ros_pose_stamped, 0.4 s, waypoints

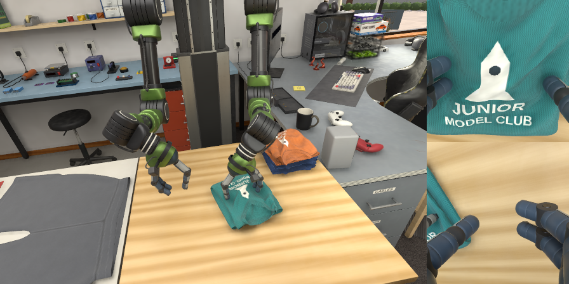R 570 -184 122, 11 19 -98, -16 -97 -21, 35, tips 0 -27 146, 12 25 147, -12 26 147. L 550 26 37, 0 1 -100, 18 -98 -1, 88, tips 0 53 145, 12 -52 147, -12 -52 147. Base. Camera 1134 -121 632, -83 9 -55, 15 99 -7
right_pose: {position: {x: 0.5702, y: -0.1839, z: 0.1220}, orientation: {x: -0.990, y: 0.086, z: -0.045, w: 0.101}}
right_gripper: {position: 0.0354}
right_thumb: {thumb_x: 0.0000, thumb_y: -0.0270, thumb_z: 0.1457}
right_index: {index_x: 0.0115, index_y: 0.0253, index_z: 0.1470}
right_middle: {middle_x: -0.0115, middle_y: 0.0258, middle_z: 0.1468}
left_pose: {position: {x: 0.5496, y: 0.0257, z: 0.0374}, orientation: {x: -0.996, y: -0.092, z: 0.002, w: 0.003}}
left_gripper: {position: 0.0884}
left_thumb: {thumb_x: 0.0000, thumb_y: 0.0534, thumb_z: 0.1455}
left_index: {index_x: 0.0115, index_y: -0.0520, index_z: 0.1466}
left_middle: {middle_x: -0.0115, middle_y: -0.0523, middle_z: 0.1467}
base: {forward: 0.0000, left: 0.0000, turn_left: 0.000}

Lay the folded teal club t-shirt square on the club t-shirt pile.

right_pose: {position: {x: 0.5701, y: -0.1840, z: 0.1221}, orientation: {x: -0.990, y: 0.086, z: -0.045, w: 0.101}}
right_gripper: {position: 0.0356}
right_thumb: {thumb_x: 0.0000, thumb_y: -0.0271, thumb_z: 0.1457}
right_index: {index_x: 0.0115, index_y: 0.0254, index_z: 0.1470}
right_middle: {middle_x: -0.0115, middle_y: 0.0261, middle_z: 0.1467}
left_pose: {position: {x: 0.5482, y: 0.0388, z: 0.0758}, orientation: {x: -0.995, y: -0.101, z: 0.000, w: -0.013}}
left_gripper: {position: 0.0886}
left_thumb: {thumb_x: 0.0000, thumb_y: 0.0532, thumb_z: 0.1455}
left_index: {index_x: 0.0115, index_y: -0.0515, index_z: 0.1475}
left_middle: {middle_x: -0.0115, middle_y: -0.0523, middle_z: 0.1468}
base: {forward: 0.0000, left: -0.0001, turn_left: 0.000}
